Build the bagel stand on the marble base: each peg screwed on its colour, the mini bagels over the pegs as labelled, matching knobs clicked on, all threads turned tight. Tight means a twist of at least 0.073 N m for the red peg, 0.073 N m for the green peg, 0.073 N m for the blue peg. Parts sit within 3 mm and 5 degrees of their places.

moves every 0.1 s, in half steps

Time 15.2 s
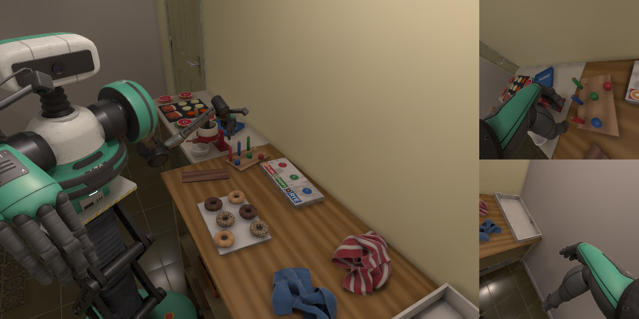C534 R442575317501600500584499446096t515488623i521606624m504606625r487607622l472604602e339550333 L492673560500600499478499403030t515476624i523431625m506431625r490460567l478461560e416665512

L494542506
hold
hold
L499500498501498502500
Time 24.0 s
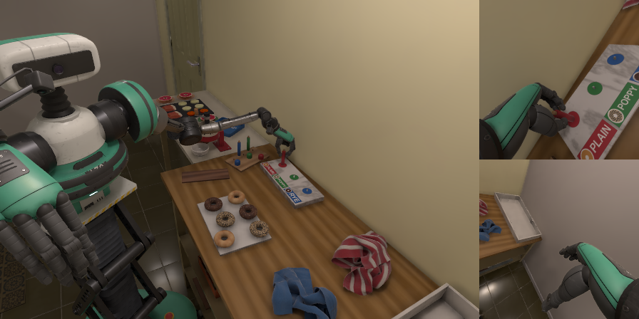C534 R442575317501600500584499446096t515488623i521606624m504606625r487607622l472604602e339550333 L555687544499600500400499500014t515470625i524441625m506440624r490457556l478458551e450647522

L501498497501392497500t500501500i500497500m500499500r500501502l500501501
L502498499502392499500m500499501r500501504l500500502
L502498499500392500500
L502498499500392500500l500500501
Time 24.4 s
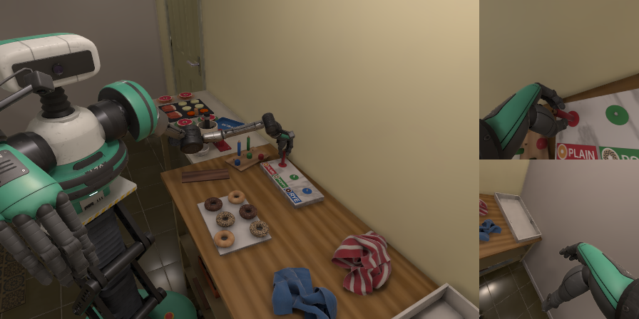C534 R442575317501600500584499446096t515488623i521606624m504606625r487607622l472604602e339550333 L555687544500600499436499423018t515471625i524438625m506438625r490458560l478458553e455651514

L500498500502392499500l500501501
L500498500502400499500
L498498501503436501500m500501499
L498496501501474502500l501500501
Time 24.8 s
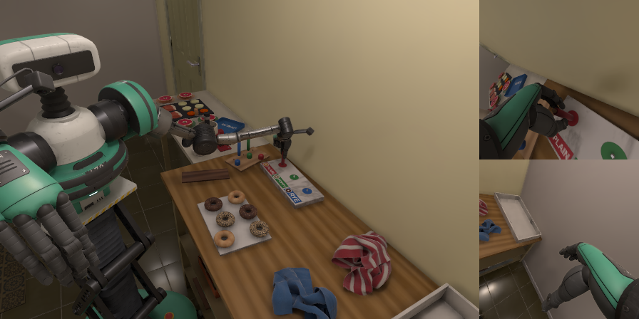C534 R442575317501600500584499446096t515488623i521606624m504606625r487607622l472604602e339550333 L555687544501600500496500400019t515471625i524438625m506437625r490458560l478459554e469644504

L498498501
hold
Lt500496500i500501501m500499501r500502506l501502505
L498498501t500494500i500503501
